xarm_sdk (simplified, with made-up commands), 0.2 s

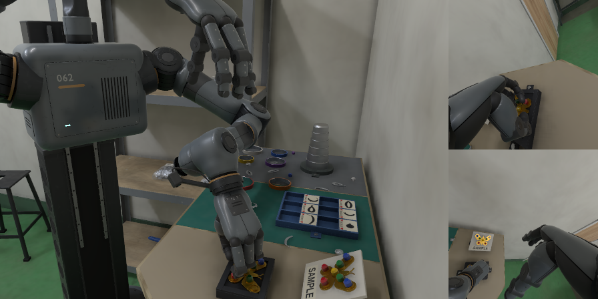R 585 17 372, 0 0 -100, 100 0 0, 96, tips 17 -13 122, 29 106 123, 6 107 125, -18 107 121. L 587 62 30, 1 5 -100, -97 25 0, 9, tips 17 -28 107, 26 -64 109, 6 -44 75, -13 -41 66. Base. Camera 972 -286 440, -73 60 -33, 63 77 1
right.set_servo_cartesian([584.8, 17.2, 371.9, -180.0, 0.0, 90.0])
right.set_gripper_position(850)
right.move_thumb(16.9, -12.7, 121.9)
right.move_index(29.1, 106.0, 123.5)
right.move_middle(5.6, 107.0, 124.6)
right.move_ring(-18.0, 106.8, 121.1)
left.set_servo_cartesian([586.9, 61.5, 30.3, -180.0, 3.1, -104.3])
left.set_gripper_position(80)
left.move_thumb(17.3, -28.3, 107.3)
left.move_index(25.5, -63.9, 108.5)
left.move_middle(5.6, -43.8, 74.9)
left.move_ring(-13.1, -40.5, 66.5)
base.move(0.0, 0.0, 0.0)

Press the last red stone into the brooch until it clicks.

right.set_servo_cartesian([585.1, 16.9, 371.7, -180.0, 0.0, 90.0])
left.set_servo_cartesian([586.4, 62.0, 20.1, -180.1, 3.1, -104.3])
left.set_gripper_position(84)
left.move_thumb(17.0, -27.4, 108.1)
left.move_index(25.0, -64.2, 108.8)
left.move_middle(5.6, -43.7, 74.1)
left.move_ring(-13.3, -40.6, 66.3)
